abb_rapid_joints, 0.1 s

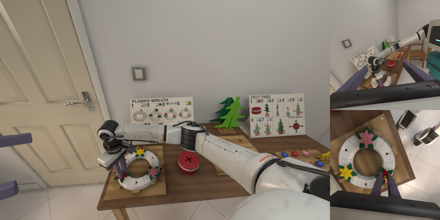R joints 67 16 -73 73 -114 93 -153, 529 -81 830, 0 0 -100, -43 90 0, 17. L joints 42 36 -9 107 -68 86 -38, 437 97 1164, 3 -96 -28, -100 -2 -3, 128. Torso joints 370. Base. Head -36 30. Camera 143 -53 1364, 70 -51 -50, -59 -81 0
T_ROB_R: MoveAbsJ [67.1,16.1,-73.1,72.7,-114.2,92.5,-152.9], vmax, fine, tool0;
T_ROB_R: g_MoveTo 16.9;
T_ROB_L: MoveAbsJ [42.4,35.5,-8.5,106.6,-68.3,85.7,-37.9], vmax, fine, tool0;
T_ROB_L: g_MoveTo 128.0;
Set_torso [370.4];
Set_base [0.0,0.0,0.0];
Set_head [-35.9,30.1];

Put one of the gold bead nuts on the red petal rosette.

T_ROB_R: MoveAbsJ [65.6,15.3,-70.3,72.4,-116.3,94.2,-137.1], vmax, fine, tool0;
T_ROB_R: g_MoveTo 10.9;
T_ROB_L: MoveAbsJ [42.5,35.5,-8.5,106.5,-68.3,85.7,-37.8], vmax, fine, tool0;
Set_base [-0.1,0.1,0.0];
Set_head [-35.8,30.1];
